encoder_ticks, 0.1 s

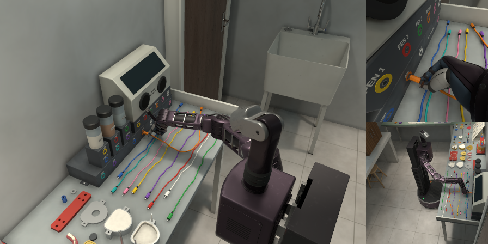R joints 68 40 -72 58 47 -62 122, 678 -328 38, 51 35 -79, 13 -93 -34, 0, tips 13 28 105, 18 42 105, 6 36 58, -8 34 52, -17 33 47. Torso joints 663. Base. Camera -81 541 1012, 43 -66 -62, -83 -55 0
2823,2503,1233,2705,2581,1338,3441,0,13,28,105,18,42,105,6,36,58,-8,34,52,-17,33,47,663,0,0,2048

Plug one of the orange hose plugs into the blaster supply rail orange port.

2829,2485,1234,2680,2581,1344,3432,0,13,48,99,16,29,99,6,36,55,-8,34,50,-17,33,45,663,0,0,2048
